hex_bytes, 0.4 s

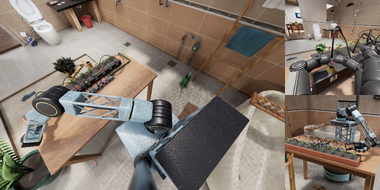R -815 726 310, -31 11 94, 95 -1 31, 8, tips 0 -19 158, 30 95 177, 0 13 161, -30 94 176. Base. Camera 832, 0 87 49, 100 0 0

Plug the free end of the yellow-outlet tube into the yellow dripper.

84A7F7808800800800D898007D78038009467328008517FE80092574E800800800
